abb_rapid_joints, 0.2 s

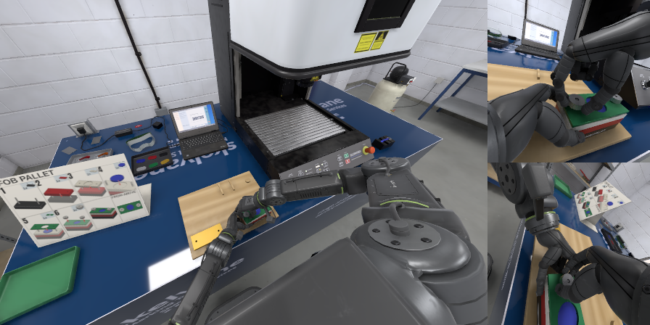R joints 45 62 -88 114 49 -29 7, 388 -177 79, -1 -1 -100, 57 82 -1, 20, tips 17 23 104, 20 54 104, 6 58 105, -8 34 49, -18 34 44. L joints 3 -1 -49 77 0 -15 70, 390 -182 40, 0 -84 -55, -100 0 0, 52, tips 13 -9 104, 20 -74 105, 5 -73 105, -8 -36 47, -18 -35 42. Torso joints 913. Base. Head -26 47. Camera 125 -38 723, 61 -30 -73, -44 -90 0
T_ROB_R: MoveAbsJ [44.9,62.5,-87.6,113.7,49.0,-29.3,6.9], vmax, fine, tool0;
T_ROB_R: g_MoveTo 20.0;
T_ROB_R: Set_thumb [16.7,23.3,103.9];
T_ROB_R: Set_index [20.0,54.3,104.0];
T_ROB_R: Set_middle [5.9,57.6,104.8];
T_ROB_R: Set_ring [-8.1,33.9,49.5];
T_ROB_R: Set_little [-17.9,33.9,44.4];
T_ROB_L: MoveAbsJ [2.6,-1.0,-48.6,77.2,0.0,-15.5,70.2], vmax, fine, tool0;
T_ROB_L: g_MoveTo 52.2;
T_ROB_L: Set_thumb [12.9,-8.6,104.4];
T_ROB_L: Set_index [20.1,-73.7,105.3];
T_ROB_L: Set_middle [5.0,-73.1,105.1];
T_ROB_L: Set_ring [-8.3,-36.4,46.8];
T_ROB_L: Set_little [-18.5,-35.4,42.5];
Set_torso [913.2];
Set_base [0.0,0.0,0.0];
Set_head [-26.0,47.0];

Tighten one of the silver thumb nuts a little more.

T_ROB_R: MoveAbsJ [47.5,62.8,-90.5,113.3,50.5,-27.4,6.1], vmax, fine, tool0;
T_ROB_R: g_MoveTo 22.1;
T_ROB_R: Set_thumb [12.5,23.0,104.1];
T_ROB_R: Set_index [20.0,57.3,105.0];
T_ROB_R: Set_middle [4.9,58.6,104.8];
T_ROB_R: Set_ring [-8.2,33.5,56.0];
T_ROB_R: Set_little [-18.0,32.6,50.1];
T_ROB_L: MoveAbsJ [2.5,-0.8,-48.8,77.5,0.1,-15.5,70.1], vmax, fine, tool0;
T_ROB_L: g_MoveTo 38.1;
T_ROB_L: Set_thumb [12.9,-19.6,103.4];
T_ROB_L: Set_index [19.1,-65.7,105.3];
T_ROB_L: Set_middle [6.0,-64.1,104.1];
T_ROB_L: Set_ring [-8.3,-36.5,46.7];
T_ROB_L: Set_little [-18.2,-35.5,42.4];
Set_base [0.1,0.0,0.0];
